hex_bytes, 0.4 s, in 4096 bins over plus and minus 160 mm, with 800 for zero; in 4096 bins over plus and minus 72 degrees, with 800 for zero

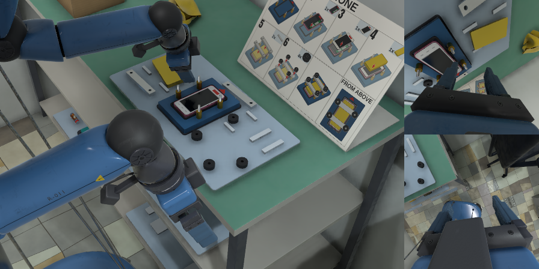R -5 698 499, 35 93 12, 37 -2 -93, 94. L -26 796 1015, 21 88 44, -1 -44 90, 61. Base. Camera 1723, 1 72 70, 100 -1 0

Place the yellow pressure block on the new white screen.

8008008008008008000009D696090376B973C48590800800800
